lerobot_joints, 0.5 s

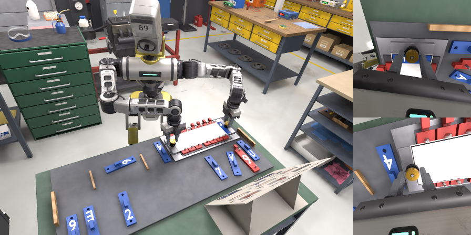R joints 87 -6 -89 80 -94 91 -119, 385 112 70, 0 0 -100, -42 91 0, 37. L joints 118 112 -114 128 84 -98 119, 249 436 69, 0 0 -100, 98 20 0, 37. Torso joints 387. Base. Camera 1161 13 860, -77 11 -63, 8 99 7
{"right_j1.pos": 86.7, "right_j2.pos": -5.5, "right_j3.pos": -88.7, "right_j4.pos": 80.3, "right_j5.pos": -93.5, "right_j6.pos": 90.9, "right_j7.pos": -119.2, "right_grip.pos": 34, "left_j1.pos": 117.8, "left_j2.pos": 111.6, "left_j3.pos": -113.9, "left_j4.pos": 127.7, "left_j5.pos": 83.7, "left_j6.pos": -97.9, "left_j7.pos": 119.4, "left_grip.pos": 34, "t1.pos": 387.5, "forward.pos": 0.0, "left.pos": 0.0, "turn_left.pos": 0.0}

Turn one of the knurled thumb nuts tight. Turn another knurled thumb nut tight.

{"right_j1.pos": 86.7, "right_j2.pos": -5.5, "right_j3.pos": -88.5, "right_j4.pos": 80.4, "right_j5.pos": -93.5, "right_j6.pos": 91.0, "right_j7.pos": -99.6, "right_grip.pos": 0, "left_j1.pos": 116.5, "left_j2.pos": 111.3, "left_j3.pos": -112.6, "left_j4.pos": 127.9, "left_j5.pos": 84.0, "left_j6.pos": -97.7, "left_j7.pos": 100.0, "left_grip.pos": 0, "t1.pos": 385.6, "forward.pos": 0.0, "left.pos": 0.0, "turn_left.pos": 0.0}
